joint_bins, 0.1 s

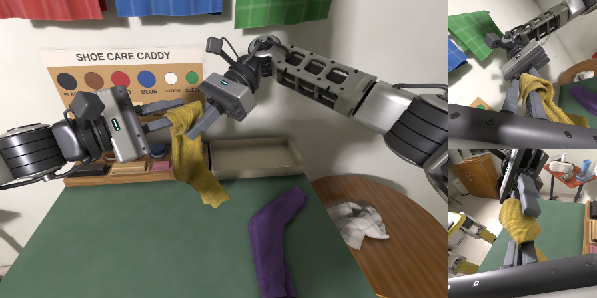R joints 86 23 -75 64 -43 85 -75, 482 1 1053, -39 75 -53, 89 46 0, 4. L joints 79 53 -85 116 -162 -1 -168, 488 20 1095, 46 -89 0, -54 -28 -79, 14. Torso joints 378. Base. Head -8 36. Camera 127 -12 1266, 80 -11 -59, -14 -99 0

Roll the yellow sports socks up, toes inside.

129 127 128 126 128 129 128 0 128 128 128 128 128 128 128 33 128 128 128 128 128 128
